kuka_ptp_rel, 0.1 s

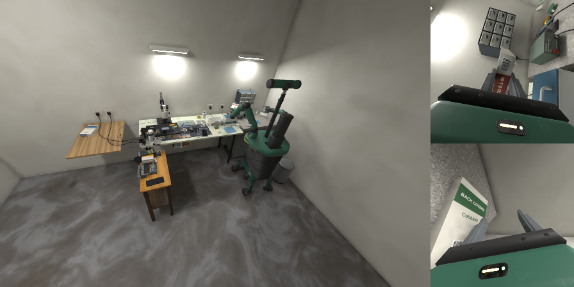R joints 47 73 53 57 25 8 9, 833 -413 114, 93 10 -34, 34 4 94, 80. L joints 59 25 29 126 -68 -65 113, 581 262 234, 88 -47 -1, -1 0 -100, 33. Torso joints 471. Base. Camera -1250 1159 1105, 74 -27 -61, -26 -96 12

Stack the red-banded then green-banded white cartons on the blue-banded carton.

R: PTP_REL {A1 0.69, A2 1.60, A3 1.70, A4 0.88, A5 -0.73, A6 -1.29, A7 -1.53}
L: GRIP(23.1)
